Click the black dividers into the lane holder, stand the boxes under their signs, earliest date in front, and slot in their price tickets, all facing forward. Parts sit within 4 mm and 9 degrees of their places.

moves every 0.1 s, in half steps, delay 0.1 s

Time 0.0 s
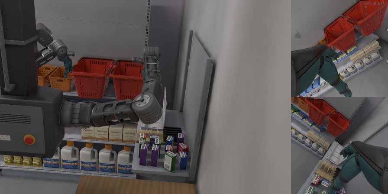C522 R507637619501600499504501600096t515488623i521606624m504606625r487607622e507622513 L383653697500600501497501400096t515512623i521394624m504394625r487393622e314648629

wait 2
Li501500500r500511501
Li502500500m501500500r500542494
Li502500500m502500500r502563467
Lr503550448
Lr502522457
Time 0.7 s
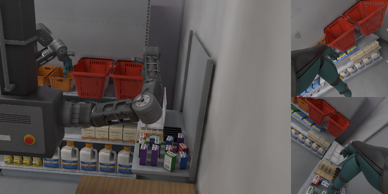C522 R507637619501600499504501600096t515488623i521606624m504606625r487607622e507622513 L383653697500600501497501400096t515512623i523395624m505394625r488451601e314648629

Lr501503477
hold
Lt500499500i501501500m500501500r500499496
R500500496500502500500 L484506495500496500500t500488501i501515501m500512500e476500499
R497500488500504500500 L459516484502488498500t500488501i500515501e446496500
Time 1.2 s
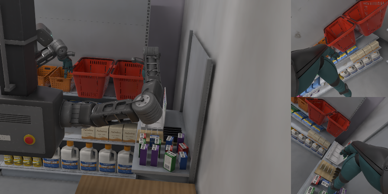C522 R507637619501600499504501600096t515488623i521606624m504606625r487607622e507622513 L383653697500600501497501400096t515511623i524396625m506395625r490460566e314648629

R495500480500506500500 L431528473502480498500t500486501i500513500m500512500e416502496
R493502476500508500500 L408538466502472498500t500487500i500512500m500512500e401516490
R495500474500508500500 L398540463502470496500t500487500i500512500m500512500e401528482
R497498470500508500500 L396542461502468496500t500487500i500512500m500512500e405538476
R495500468500510500500 L396544459502468496500t500488500i500512500m500512500e413540472
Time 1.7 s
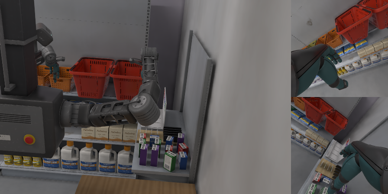C522 R506637614501600500510500600096t515488623i521606624m504606625r487607622e504621508 L363662689503600504518503402056t515489624i524420625m506416625r490460566e294650627

R494498466500512500500 L396542459502468496500t500490500i500512500m500512500e414536466
R492500466500512500500 L396544461502470498500t500491500i500512500m500512500e414526460
R492498464500510500500 L396542461502470498500t500490500i500506500m500512500e414508454
R492500464500510500500 L398542461502468498500t500491500i500505500m500505500e414502448
R492500462500512500500e481510469 L396542461502468496500t500496500m500505500e419510444
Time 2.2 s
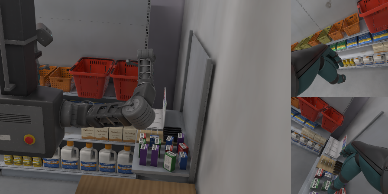C522 R504637605501600500519500598096t515488623i521606624m504606625r487607622e499621499 L337673679505600507544505410022t515473625i524436626m506435626r490460566e271658617

R492500460498514500500e489524474 L396542461502468496500i500501500m500501500e425516437
R494498460498514500500e497534478 L396542461502468496500t501491497i499506498m500507498r500500499e429514433
R494498460500512500500e499538482 L398542461502470498500t500498499i500501499m500501499r500500501e433510429
R492498460500512500500e499538482 L398542461502470498500t500492498i499504499m500504499r500500499e437504425
R492500460500512500500e499538484 L398544459502468496500t501488497i499505499m500505498r500500497e440498421
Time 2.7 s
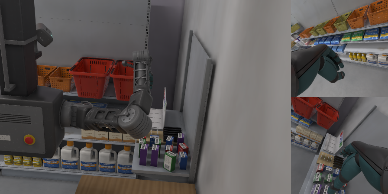C522 R502637595500600500531500595096t515488623i521606624m504606625r487607622e496627492 L310684668505599511567505426010t516466623i523441624m506440624r490460566e251661600

R492500462500514500500e501540488 L396544459502468496500t501485495i499507498m500507497r500500497
R492500462500512500500e499538488 L398542461502470496500t499507502i501495501m500496501r500500502
R492498462498512500500e504538494 L398542461502470498500
R494498462498512500500e504536496 L398542461502468498500
R494498466500512500500e500530496 L398542461502468496500
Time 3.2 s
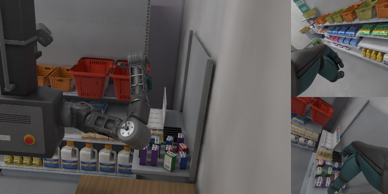C522 R500637584500600500542500591096t515488623i521606624m504606625r487607622e496640488 L281696657505599515587503450013t515466624i524439625m506439625r490460566e236657573

R493500468500510500500 L396542461502468496500
R493500468500510500500e489518486 L396542459504468498500
R495498470500510500500e496522492 L398542459504468498500
R495500472498508500500e500520498 L398542461502470496500
R495500476498508500500e498518494 L408538466502474496500
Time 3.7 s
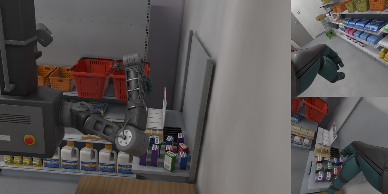C522 R499637576500600500550500586096t515488623i521606624m504606625r487607622e495645486 L255707646504598519597501476014t515468624i524438625m506438625r490460566e231648554

R495500480500506500500 L427530471502478498500
R497500486500504500500 L455520480502486500500
R500498492 L482506493
L498502500500498500500
L502500502
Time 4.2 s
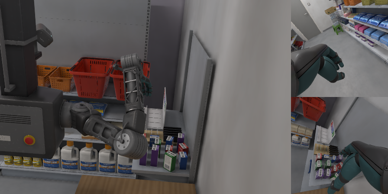C522 R498637573500600500553500585096t515488623i521606624m504606625r487607622e493647485 L244711642503598521599500487014t515468624i524438625m506438625r490460566e231645548

hold
R500496502e500494500 L500496500e500490502
R500486502e500486500 L500486500e500482502
R500472500e500472500 L500472500e500470500
R500460500e502462502 L500460500e500462500
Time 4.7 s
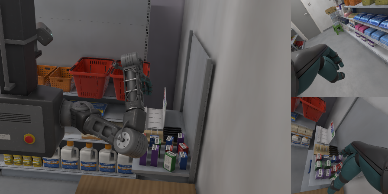C522 R498634573500600500553500585096t515488623i521606624m504606625r487607622e493644485 L245708642503598521599500487014t515468624i524438625m506438625r490459566e231642548

R500448500e502452502 L500448500e500454498
R500450500e502452504 L500450500e500456498
R500454500e502456502 L500456498e500460498
R500458500e500458500 L500458500e500458500
R502458500e500458500 L500456500e500456502
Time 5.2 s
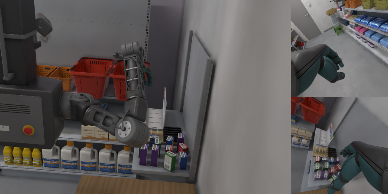C522 R498623573500600500553500585096t515488623i521606624m504606625r487607622e494634485 L244697642503598521599500487014t515468624i524438625m506438625r490460566e231633548

R500456500e500456500 L500454500e500454500
R500454500e500454500 L500454500e500454500
R500454500e500454500 L500456500e500454502
R500452500e500452500 L500454500e500454502
R500452500e500452500 L500452500e500452500
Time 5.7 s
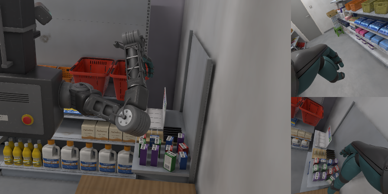C522 R498610573500600500553500585096t515488623i521606624m504606625r487607622e494620485 L245684642503598521599500487014t515468624i524438625m506438625r490460566e231619548

R500454500e498452498 L500454500e500452500
R500460500e498456496 L500460500e500454502
R500470500e496464494 L500468500e500458504
R500484500 L500482500e500472500
L500494500
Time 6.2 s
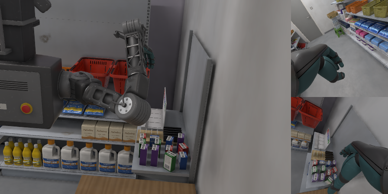C522 R498601573500600500553500585096t515488623i521606624m504606625r487607622e493611484 L245675642503598521599500487014t515468624i524438625m506438625r490460566e231608548

hold
R500496500
hold
hold
B500499497
B500496488
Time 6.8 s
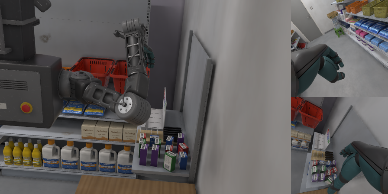C522 R498601573500600500553500585096t515488623i521606624m504606625r487607622e494611485 L245675642503598521599500487014t515468624i524438625m506438625r490460566e231608548

B500492476
B500488463
B500485451
B501481441
B502478433
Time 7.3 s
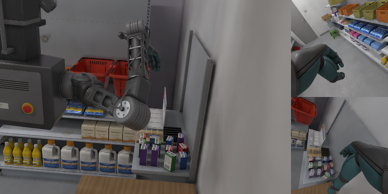C522 R507601558500600500563500578096t515488623i521606624m504606625r487607622e492611468 L263675656505598520597500475014t515468624i524438625m506438625r490460566e241608568

B504476427
B505475422
B506474419
B508474418
B510474419
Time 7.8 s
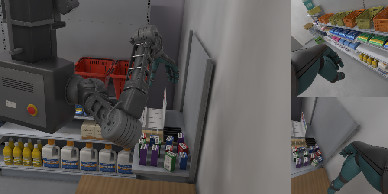C522 R520601526500600500579500561096t515488623i521606624m504606625r487607622e485611445 L308675680510598518588500453014t515468624i524438625m506438625r490460566e262608597

B510476423
B510479428
B511482436
B510485444
B508488455
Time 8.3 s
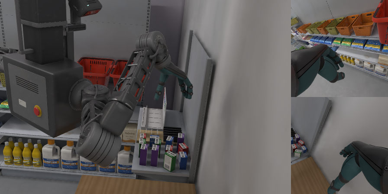C522 R526601491500600500593500537096t515488623i521606624m504606625r487607622e471611423 L362675696514598515573500431014t515468624i524438625m506438625r490460566e296608629

B506492466
B505495479
B502498490
B501498492
B503496484
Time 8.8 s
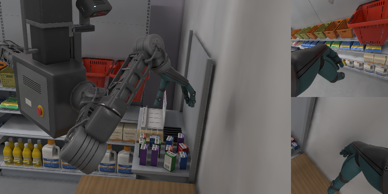C522 R526601478500600500596500527096t515488623i521606624m504606625r487607622e463611416 L386675700516598514565500424014t515468624i524438625m506438625r490460566e312608640

B507493471
B510490458
B512488447
B514486437
B517485430
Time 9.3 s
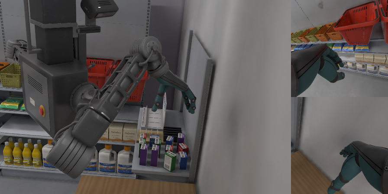C522 R524601465500600500599500516096t515488623i521606624m504606625r487607622e455611410 L409675701517598512556500417014t515468624i524438625m506438625r490460566e330608650

B520484424
B522484420
B523485418
B524487418
B524489420
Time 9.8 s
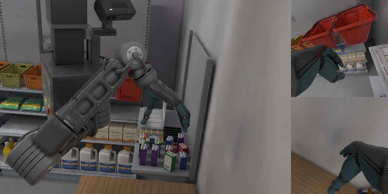C522 R513601435500600500599500486096t515488623i521606624m504606625r487607622e428611403 L474675694520598506528500404014t515468624i524438625m506438625r490460566e388608670

B523490424
B521492431
B519495439
B516497448
B513497459
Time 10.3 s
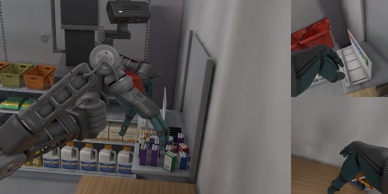C522 R498601416500600500592500462096t515488623i521606624m504606625r487607622e409611407 L524675678521598501504500400014t515468624i524438625m506438625r490460566e433608676

B509498471
B505500483
hold
hold
hold
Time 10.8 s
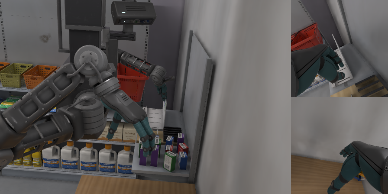C522 R492601412500600500589500455096t515488623i521606624m504606625r487607622e404611409 L539675671521598499496500400014t515468624i524438625m506438625r490460566e444608676

hold
hold
L508502498
L520508493
L536530488
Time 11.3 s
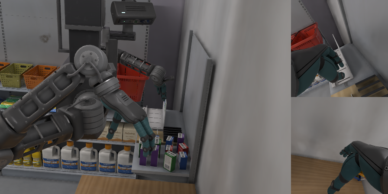C522 R492601412500600500589500455096t515488623i521606624m504606625r487607622e404611409 L539675671521598499496500400014t515468624i524438625m506438625r490460566e444608676

L547558484
L553578482
L553584482
L546588492
L536592500
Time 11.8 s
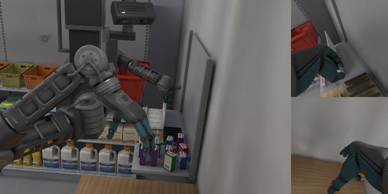C522 R492601412500600500589500455096t515488623i521606624m504606625r487607622e404611409 L550689667521598499496500400014t515468624i524438625m506438625r490460566e458620676

L521596513
L509594522
L501582520
L501564514
L500538506
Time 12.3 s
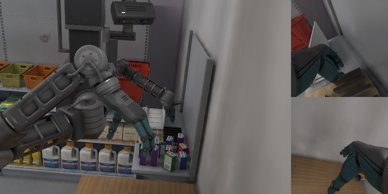C522 R492601412500600500589500455096t515488623i521606624m504606625r487607622e404611409 L556713670521598499496500400014t515468624i524438625m506438625r490459566e465631673

hold
hold
L500498500500502500500
hold
hold
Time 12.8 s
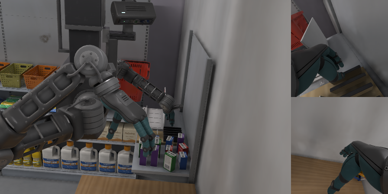C522 R492601412500600500589500455096t515488623i521606624m504606625r487607622e404611409 L556718671521598499495500400014t515468624i524438625m506438625r490460566e466632672

L500516500
L500532500
L500538500
L500532500
L500518500
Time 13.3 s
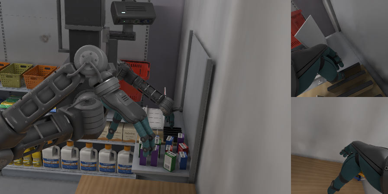C522 R492601412500600500589500455096t515488623i521606624m504606625r487607622e404611409 L556723671521598499495500400014t515468624i524438625m506438625r490460566e468636671

hold
hold
hold
hold
Lt500495500i500504500m500504500
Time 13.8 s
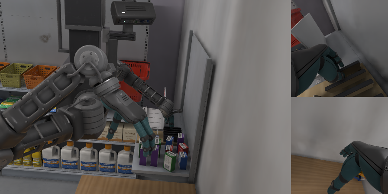C522 R492601412500600500589500455096t515488623i521606624m504606625r487607622e404611409 L556725671521598499495500400014t515468624i524438625m506438625r490460566e468636671

hold
Li500504500m500504500
Lt501497499i499501500m500501500
Lt502482493i498508497m500507496r500500498
Lt504469485i497515494m499514493r500500497
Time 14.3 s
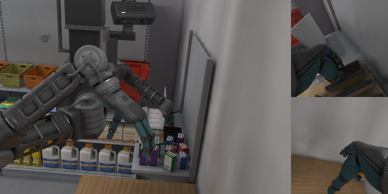C522 R492601412500600500589500455096t515488623i521606624m504606625r487607622e404611409 L556725671521598499495500400005t515462624i523442625m506442625r490459566e468636671

L500490500t505465481i497518492m499517491r500500497
L500470498t505466481m499517491r500500497
L500444492t505466481i497519491m500518490r500500497
L495420484t505467482m500517491r500500497
L487410477t504469484i496517493m498516492r500500497
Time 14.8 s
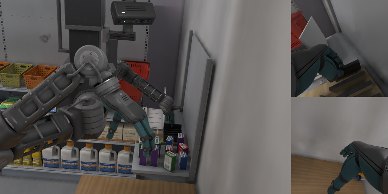C522 R492601412500600500589500455096t515488623i521606624m504606625r487607622e404611409 L555715669521598499495500400002t516461623i526444624m510443625r490459561e465632673

L473418473t503472487i495512495m495514493r500499497
L455440476500500500500t502477490i496509496m495512494r500499497
L437466485t502480492i497509497m496510495
L418488504t503482493i498509497r500499498
L405502526m500510495
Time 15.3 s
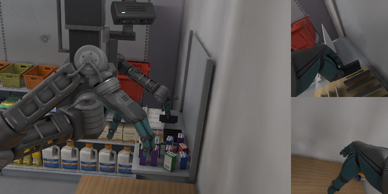C522 R492601412500600500589500455096t515488623i521606624m504606625r487607622e404611409 L545701665521598499495500400004t515461623i524443625m505442625r490458557e458623675

L406508548r500499499
L415508568e432432497
L430508583t502480492i498510496
L448510596
L465514606
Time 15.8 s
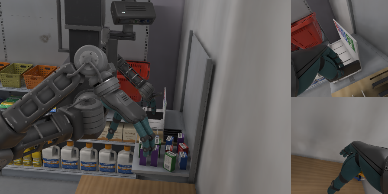C522 R492601412500600500589500455096t515488623i521606624m504606625r487607622e404611409 L523703680521598499495500400004t515462624i524443625m507443625r490457556e441606675

L483512611
L493512612
L503512612
L507512610
L511512610
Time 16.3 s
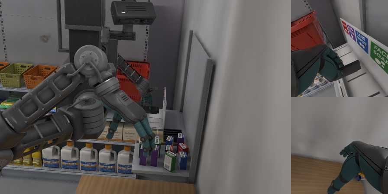C522 R492601412500600500589500455096t515488623i521606624m504606625r487607622e404611409 L520707711521598499495500400004t515462624i524443625m507443625r490457556e439603675

L511512612
L513512612
L515512611
L517514609
L519516605
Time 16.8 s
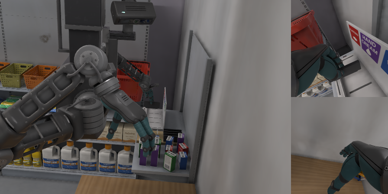C522 R492601412500600500589500455096t515488623i521606624m504606625r487607622e404611409 L523710737521598499495500400004t515462624i524443625m507443625r490457556e445610676

L521516601
L522518591
L519524569
L514524543
L507516520
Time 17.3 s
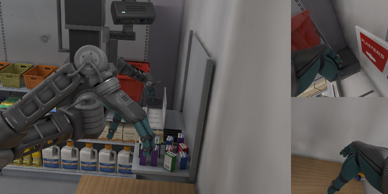C522 R492601412500600500589500455096t515488623i521606624m504606625r487607622e404611409 L527715760521598499495500400004t515462624i524443625m507443625r490457556e462630674

hold
hold
hold
L512504493508496500500
L520508489514494497500
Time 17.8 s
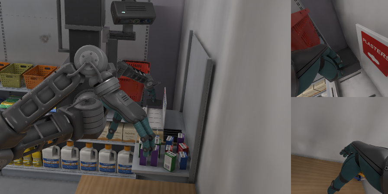C522 R492601412500600500589500455096t515488623i521606624m504606625r487607622e404611409 L528716761521598500496501400004t515462624i524443625m507443625r490457556e464631673

L518506491
L506504498504498500500
L500514502
L500528498
L498532498
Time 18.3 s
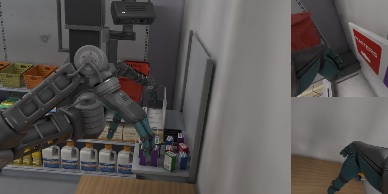C522 R492601412500600500589500455096t515488623i521606624m504606625r487607622e404611409 L531720760522597506498507400004t515462624i524443625m507443625r490457556e465633672

L498524500
L500516502
L502514500
L500510500
hold
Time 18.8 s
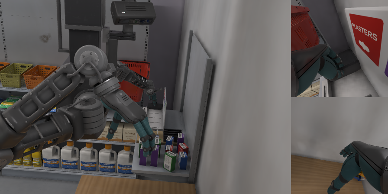C522 R492601412500600500589500455096t515488623i521606624m504606625r487607622e404611409 L531724760522597506498507400004t515462624i524443625m507443625r490457556e468637671

L500500500
hold
L500502500
L500510500
L500518498
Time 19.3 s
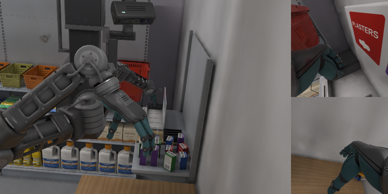C522 R492601412500600500589500455096t515488623i521606624m504606625r487607622e404611409 L530725760522597506498507400004t515462624i524443625m507443625r490457556e468637671

L498518498
Lm499511495
L498506496t503478491i498510496
L498494496t503476489i497511495m498511494
L500494498m498512494
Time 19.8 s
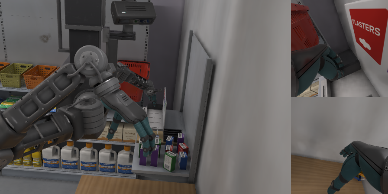C522 R492601412500600500589500455096t515488623i521606624m504606625r487607622e404611409 L531725760522597506498507400003t516461624i524443625m507443624r490457556e469639670

Lt503477490
Lt504476489i498514494m500514493
Lt504475488i498515494m500515492
Lt503481492i498511496m500511495
Lt501493498i499504499m500504499
Lt500501500i499499500m500499500
L498496500t500503500i500497500m500497500
hold
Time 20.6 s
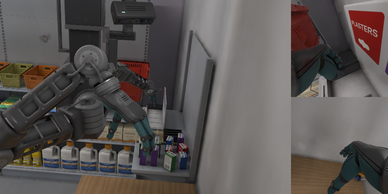C522 R492601412500600500589500455096t515488623i521606624m504606625r487607622e404611409 L531725760522597506498507400007t515463624i523441625m505441625r490457556e468638670

hold
L500496500t500501500i500501500m499500500
L500478500i500501500m500501500
L500460496t500503500i500499500m501500500r500501504
L499458476i500499500r500501505
